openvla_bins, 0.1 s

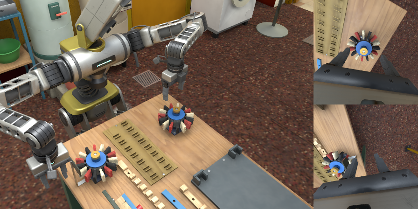R -321 236 958, -2 74 67, -78 40 -47, 50. L 71 -52 1281, -2 74 67, 67 -48 56, 90. Base. Camera 1010, 2 -74 -67

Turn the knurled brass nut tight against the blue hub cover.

128 128 128 128 128 128 117 126 122 125 128 128 128 209 128 128 128
